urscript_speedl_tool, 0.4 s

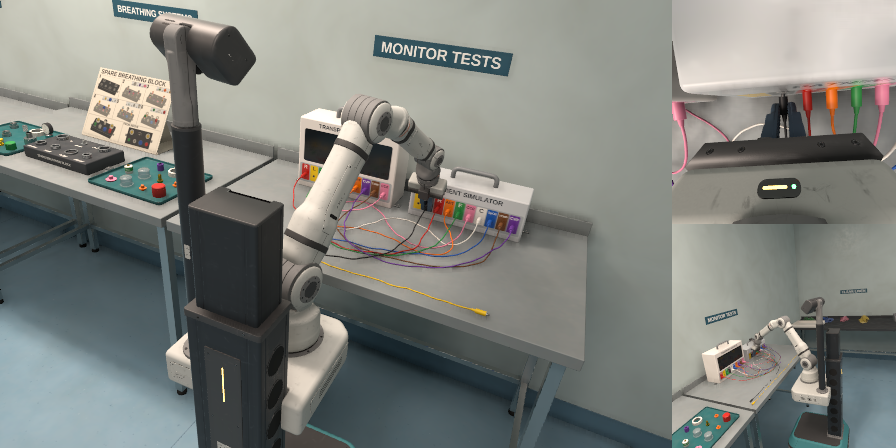R 346 678 1420, 17 91 37, 90 0 -43, 11. Base. Camera 1557, 3 47 88, 100 -7 0

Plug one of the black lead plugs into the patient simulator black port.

speedl(in_tool([0.016, -0.001, 0.007, 0.00, 0.00, 0.00]), a=5)
rq_move(255)
set_base([0.000, 0.000, 0.000])
